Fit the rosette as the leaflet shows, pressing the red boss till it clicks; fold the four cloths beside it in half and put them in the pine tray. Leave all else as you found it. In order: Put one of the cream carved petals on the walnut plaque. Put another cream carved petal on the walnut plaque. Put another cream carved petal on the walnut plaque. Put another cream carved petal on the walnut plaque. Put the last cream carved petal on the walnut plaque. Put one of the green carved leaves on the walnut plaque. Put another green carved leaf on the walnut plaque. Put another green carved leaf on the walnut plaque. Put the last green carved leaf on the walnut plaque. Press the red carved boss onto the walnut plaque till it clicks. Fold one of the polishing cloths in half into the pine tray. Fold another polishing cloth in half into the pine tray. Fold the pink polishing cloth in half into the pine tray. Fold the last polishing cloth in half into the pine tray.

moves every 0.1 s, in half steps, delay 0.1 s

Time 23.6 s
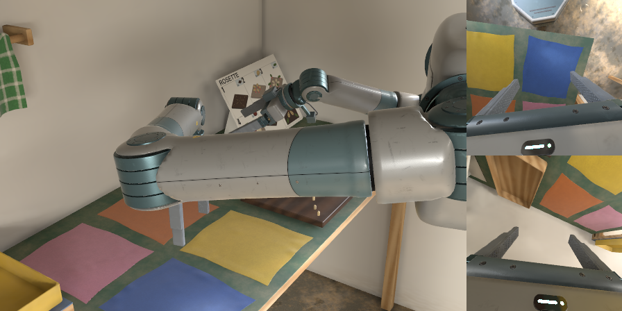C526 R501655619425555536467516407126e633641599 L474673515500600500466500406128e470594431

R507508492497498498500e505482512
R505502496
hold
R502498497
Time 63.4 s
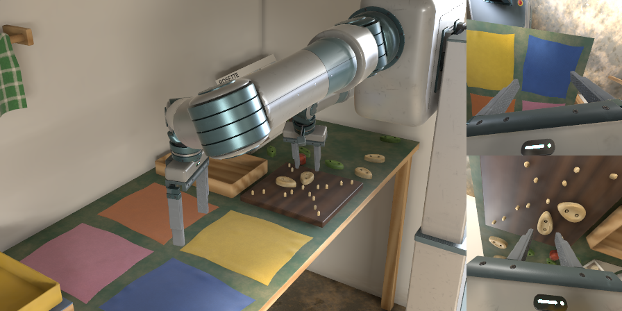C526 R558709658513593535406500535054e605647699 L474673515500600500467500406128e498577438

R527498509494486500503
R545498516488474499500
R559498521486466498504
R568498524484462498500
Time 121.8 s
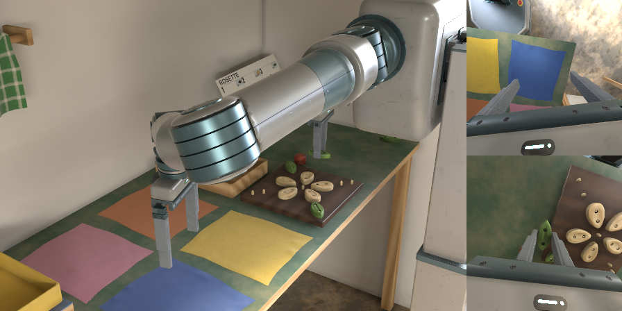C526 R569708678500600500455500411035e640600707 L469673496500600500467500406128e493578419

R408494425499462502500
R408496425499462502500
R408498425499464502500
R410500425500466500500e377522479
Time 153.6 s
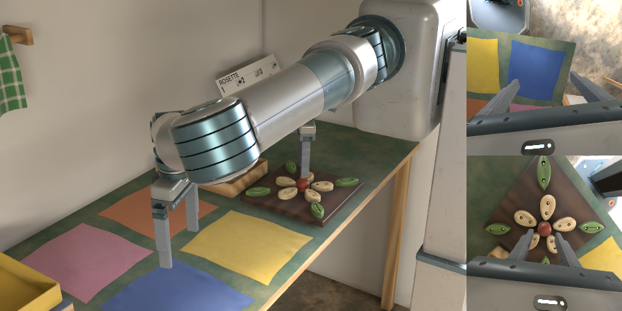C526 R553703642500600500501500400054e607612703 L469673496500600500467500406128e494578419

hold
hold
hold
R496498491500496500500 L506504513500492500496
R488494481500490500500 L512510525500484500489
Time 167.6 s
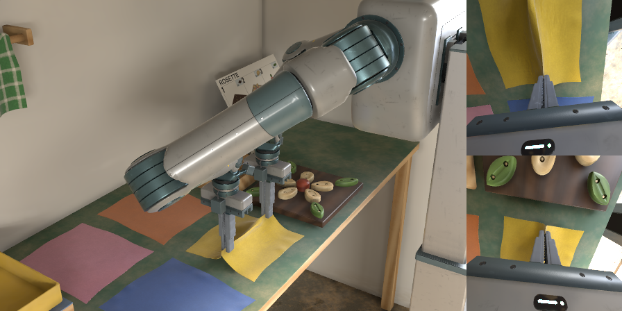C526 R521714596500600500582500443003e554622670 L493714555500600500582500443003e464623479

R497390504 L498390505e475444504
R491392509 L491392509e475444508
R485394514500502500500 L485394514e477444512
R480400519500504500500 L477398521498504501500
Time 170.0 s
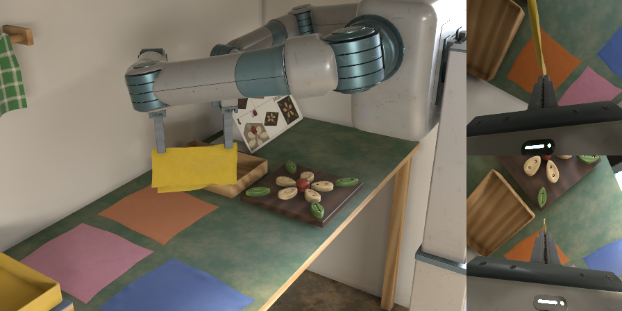C526 R493675628500600500510500401003e557596684 L444674623501600499509499400003e457597538

R466496530500530500500 L464496580502528504500
R473496522500522500500 L473496563502522504500
R486496512501514502500 L487498536501514502500
L495498516
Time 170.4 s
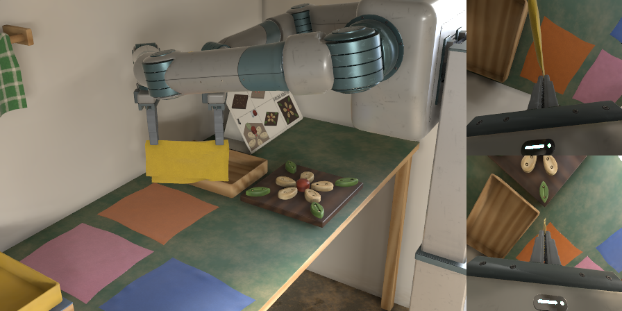C526 R488674633501600500493500400003e556595683 L438674637500600499493499400003e464595555

R500498500
hold
hold
hold
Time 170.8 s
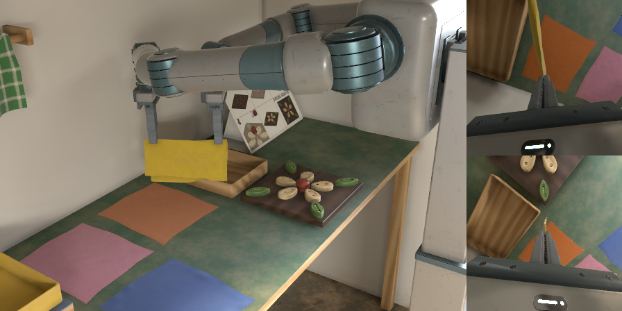C526 R487674634500600500491500400003e556595683 L438674638500600500491500400003e465595558

hold
L503498496
hold
hold
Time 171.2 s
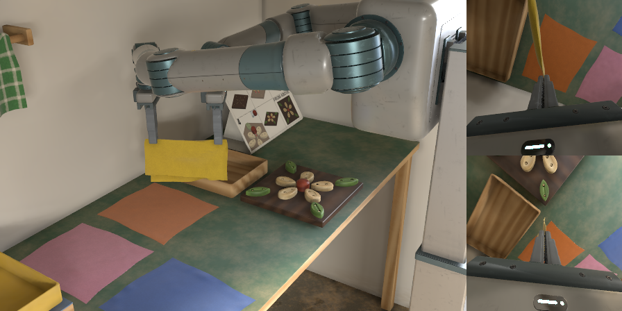C526 R487674634500600500491500400003e556595683 L438674638500600500491500400003e465595558

hold
hold
hold
B500501498
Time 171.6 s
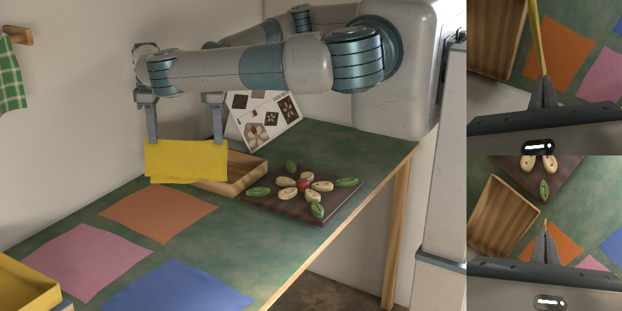C526 R487674634500600500492500400003e556595683 L438674638500600500491500400003e465595557

B503504490
B507509477
B512515462
B515520449
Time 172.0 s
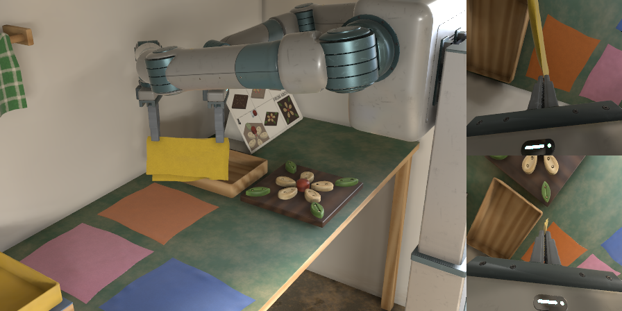C526 R488674636500600500489500401003e558595684 L439674642500600500488500401003e464595561

R499500498499500498500 B519524438
B522527430
B524529425
B524529423
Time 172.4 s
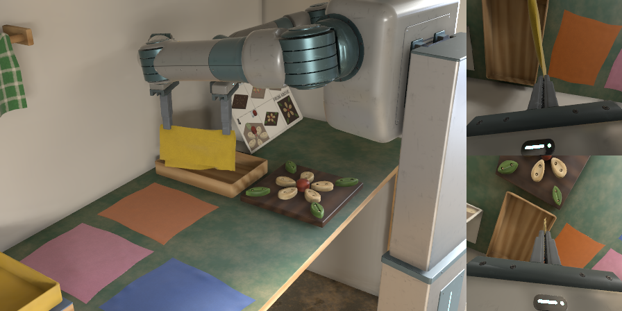C526 R493674652500600500472500404003e570595687 L446674666500600500472500404003e457595582

B523528425
B522526430
B519523438
B516520448
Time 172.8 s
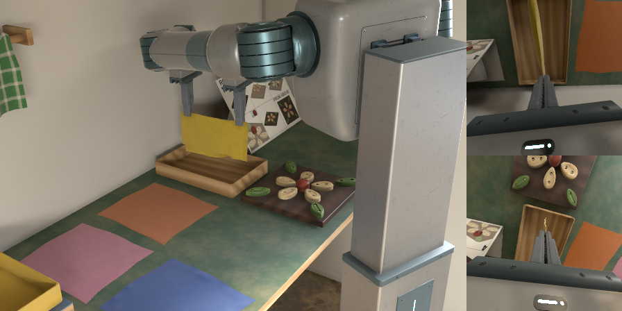C526 R505674672500600500450500413003e587595687 L462674697500600500450500413003e453595609

B511515460
B507510475
B503504490
hold
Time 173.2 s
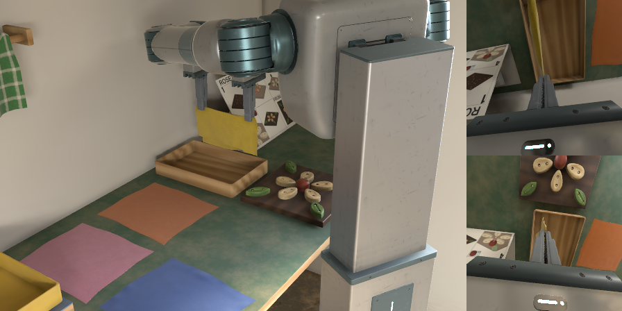C526 R512674679500600499442500419003e596595686 L472674708500600500441499419003e454595625

hold
hold
hold
hold
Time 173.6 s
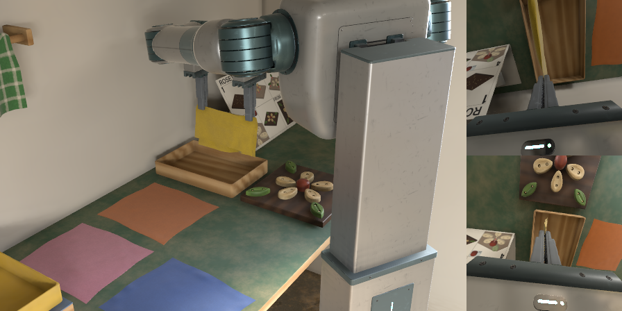C526 R512674679500600500442500419003e596595686 L472674708500600500442500419003e454595625

hold
hold
hold
hold
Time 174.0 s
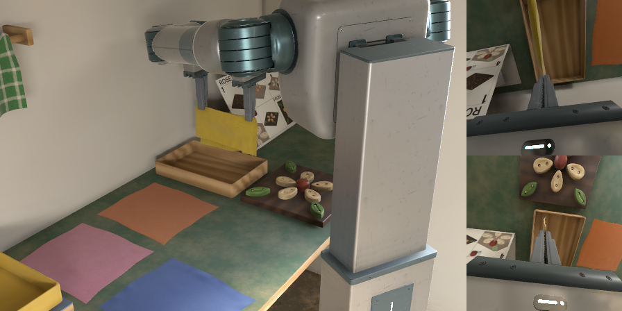C526 R512674679500600500442500419003e596595686 L472674708500600500442500419003e454595625

hold
hold
R497512505 L497512505
R493526515 L492528512
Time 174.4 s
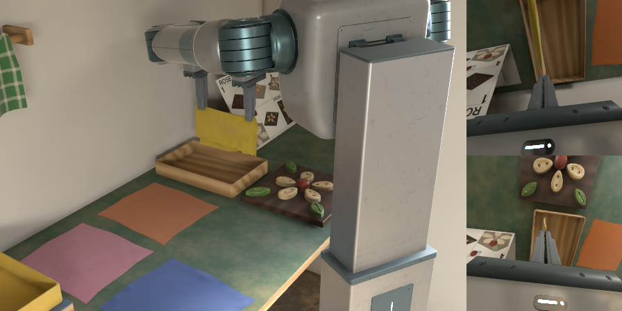C526 R512674679500600500442500419003e596595686 L472674708500600500442500419003e454595625

R490540520 L489540517
R490542522 L490542520
R493542522502500501500 L493540519
R499542521 L498542518502498501500
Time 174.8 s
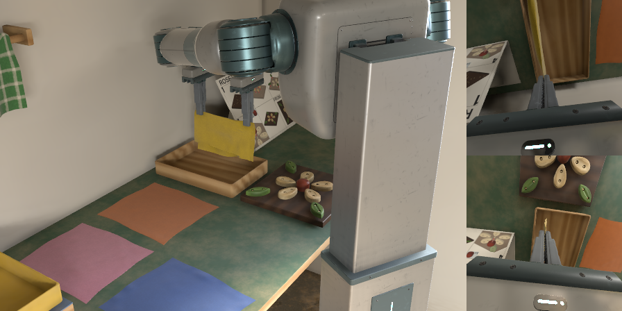C526 R510681683501600499442500419003e594598685 L470681712500600500442500419003e459598627

R505544518 L505542515
R509542515 L509542513
R504534505 L505534503503500499500
R495528492504500498500 L496528488504500498500
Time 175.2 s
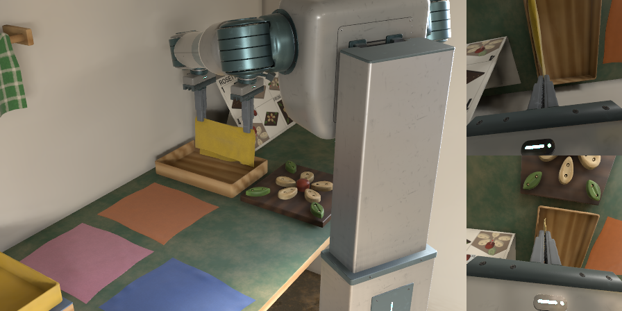C526 R511688686500600500442500419003e594602684 L470688715500600500442500418003e469601631

R483526475507500497500 L484524473507500497500
R473528464509500494500 L474528462509500494500
R472532458510500492500 L470532454512500493500
R470534457512500493500e440516478 L471534453513500491500
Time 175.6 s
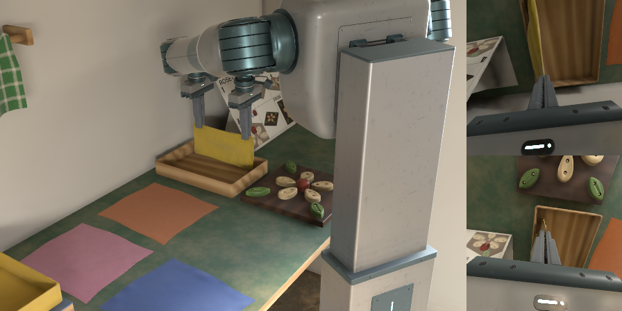C526 R508694683502600503442504419003e591605683 L468694712502600503442504418003e463605627

R474536459513500491500 L473534457513500491500
R475538460513500491500 L478536460511500490500
R476540463513500491500 L479538463511500490500
R478540464513500491500 L477540462513500491500
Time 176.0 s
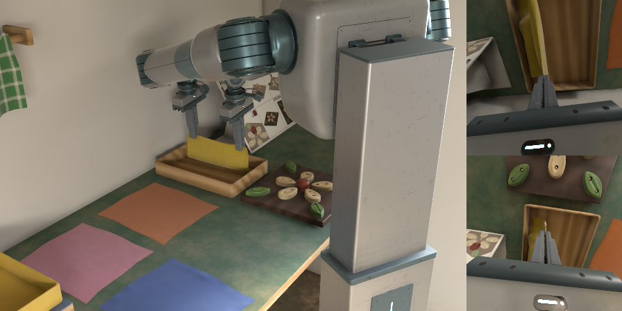C526 R504699677507599509442511419003e581608679 L463699705506599510443511419003e448610617

R478540464513500491500 L476540463513500491500
R476540463513500491500 L476540463514500490500
R476540463513500491500 L476540463512502489500
R478542464513500491500 L476540463512500489500
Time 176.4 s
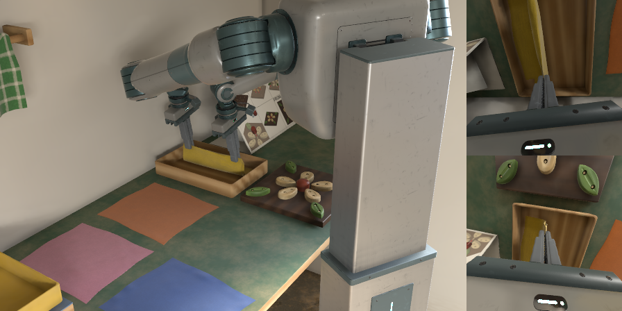C526 R499707670513598517443521421003e571613673 L459707699512598518444522420003e439615607

R478542464513498491500 L478540464513500491500
R478542464513498491500 L478540464513500491500
R478540464513500491500 L478540464513500491500
R479538465514500493500 L478540464513500491500
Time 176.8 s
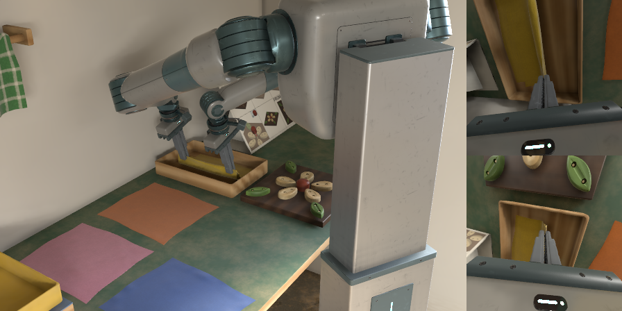C526 R495715664518595524445530422003e561618665 L454715693518595525445530422003e433620598

R482532469510500495500e450520452 L483534470512500493500
R486526477509500497500 L487526475509500494500
R493514486
L497504493
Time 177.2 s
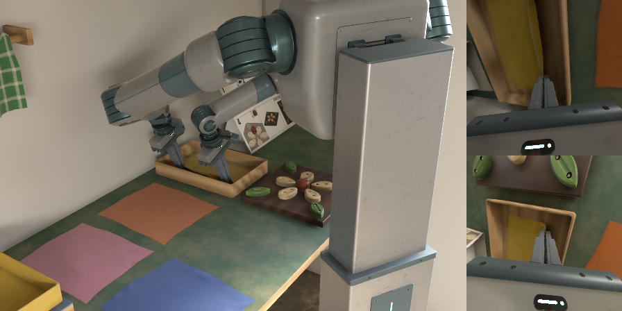C526 R491721659521593530446537424003e553622657 L451721688522593530446537424003e429625589

hold
R503498499
hold
hold
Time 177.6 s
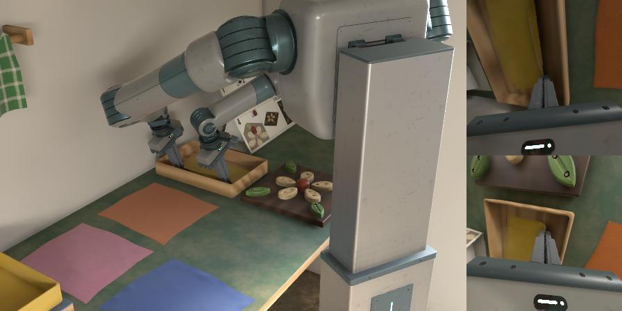C526 R491721659521593531446537425003e552622656 L451721688522593531447538424003e429626588

hold
hold
L506496499
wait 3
R503498499500500500519 L503496499500500500519
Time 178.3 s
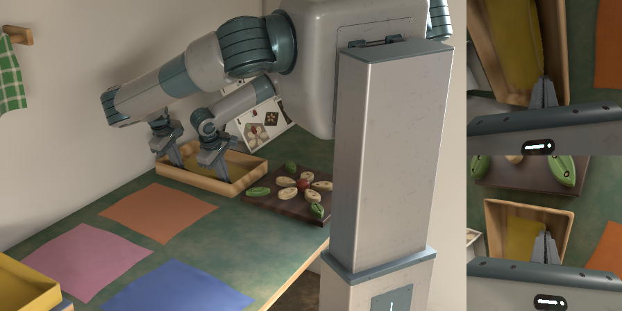C526 R491721659521593531446537425003e552622656 L451721688522593531447538424003e429626588

hold
R503496499
L504496498
hold
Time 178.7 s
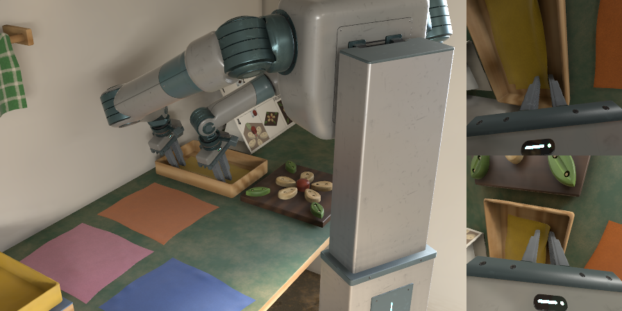C526 R491721659521593531446537425022e552622656 L451721688522593531447538424022e429626588

R502496497
R500494496 L500494496
R499486494 L499484494
R497474491 L497472491499500502500
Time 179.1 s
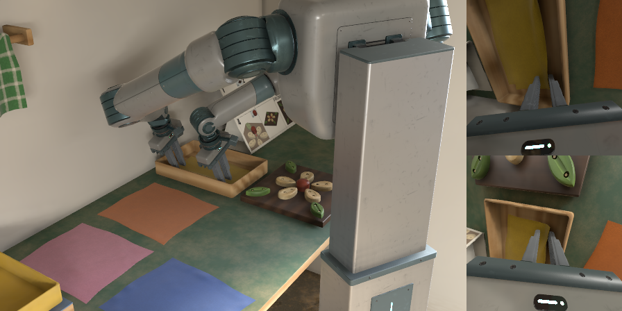C526 R491721659521593531446537425022e552622656 L451721688522593531447538424022e429625588

R493458486496500502500 L493456486497500505500
R490442482490500505508 L489442481490500508508
R487432480484500511500 L486430477485500512500
R486428477479500515500 L487426475479500515500
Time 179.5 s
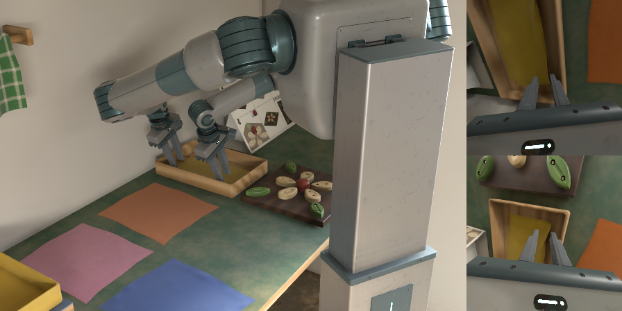C526 R489714656520594528446534423030e552619657 L449714685520594528446534423030e425622587

R490432479478500516500e529468540 L486432477478500516500
R490442482480500516500 L490442482479500515500
R494462487486500510500 L494462487
L498480492492500505500
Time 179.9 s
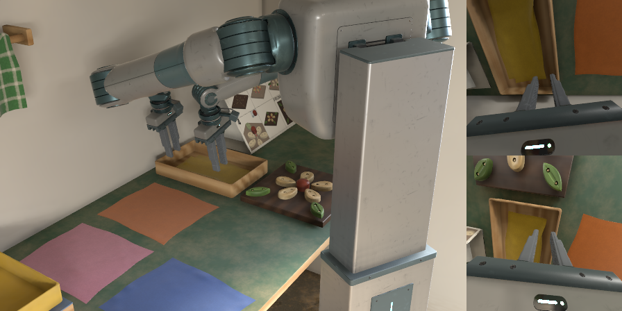C526 R487703653511598516443519420030e558614665 L447703682511598516443520420030e423613590

hold
hold
hold
hold
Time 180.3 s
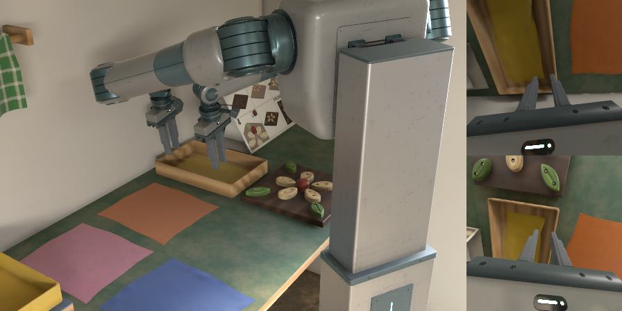C526 R486702653510598514443517420030e559613666 L446702681510598514443518420030e423611591

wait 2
R504498498
hold
R506498499
hold
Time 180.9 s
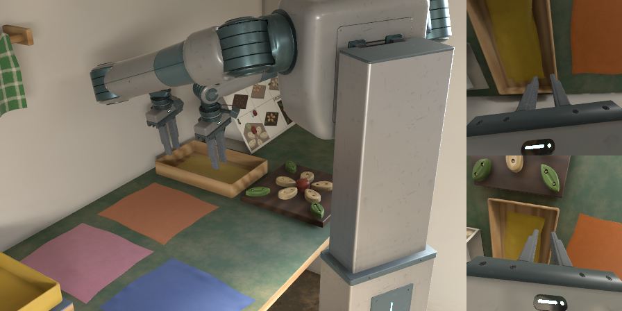C526 R487702653510598514443517420030e559613666 L446702681510598514443518420030e423611591

hold
hold
hold
L509504504496500502495
L516510512492500505486
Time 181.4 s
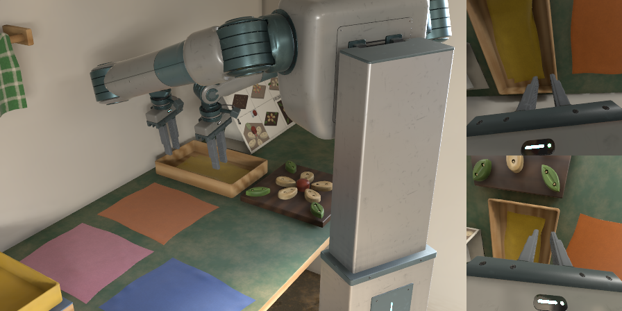C526 R487702653510598514443517420030e559613666 L446702681510598514443518420030e423611591

L529520526486502510500
R503498499 L536528533482502513493
L540536538481502514500
L538542534484500514493
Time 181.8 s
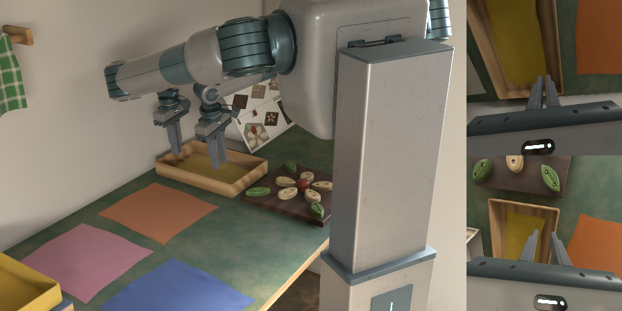C526 R487702653510598514443517420030e559613666 L450706686505600506442508419007e430612599

L532548528489500510500
L525554521
L516550515
L514542511
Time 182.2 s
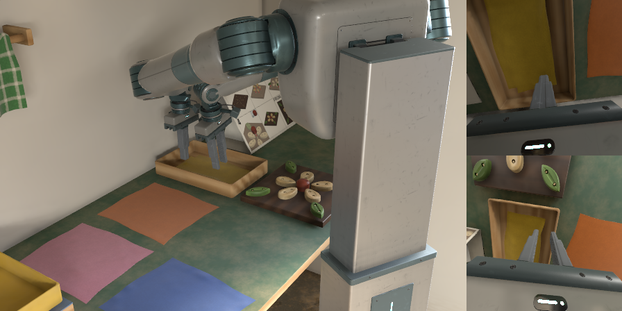C526 R487702653510598514443517420030e559613666 L455715691501600499442500419000e444616611

L510532506
L506524502
L503518499
L504514498
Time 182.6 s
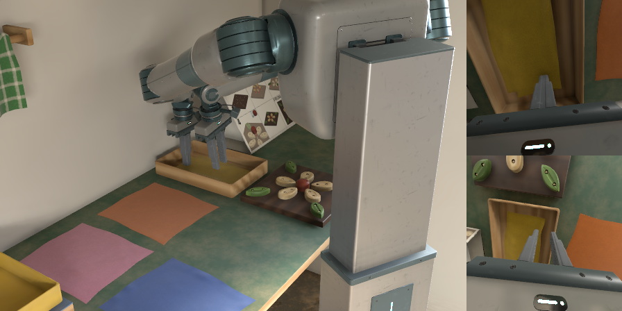C526 R487702653510598514443517420030e559613666 L456720692501600500442500419000e450620613

L502510497
L502506497
L501504498
L503500499
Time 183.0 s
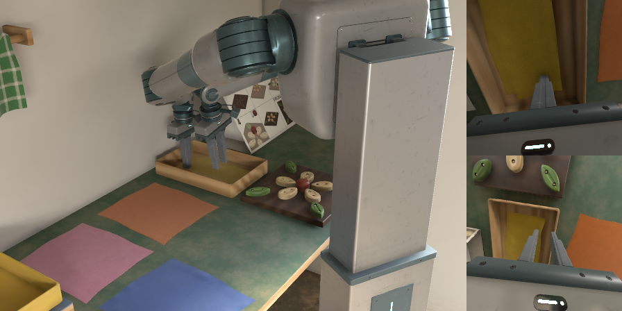C526 R487702653510598514443517420030e559613666 L456723692501600500442500419000e451621614

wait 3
L502498497
hold
L499500494
L497500491
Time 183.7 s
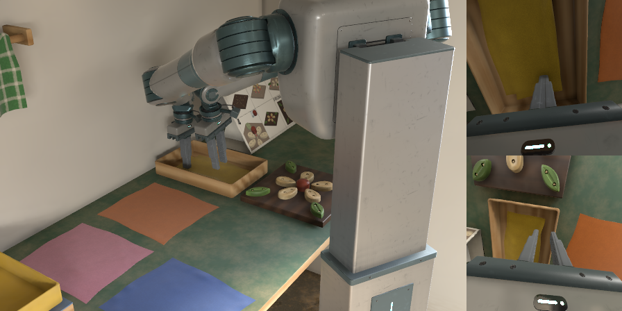C526 R487702653510598514443517420030e559613666 L456723692500600500442500419000e452621614

L493498488
L493498486
L493498486
L493498488
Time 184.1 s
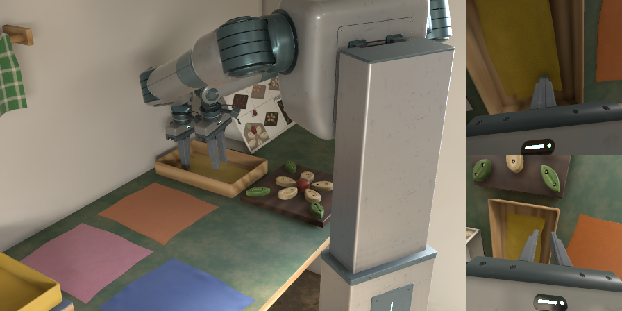C526 R487702653510598514443517420030e559613666 L455723691500600500442500419000e450621613

L494498491
hold
hold
hold
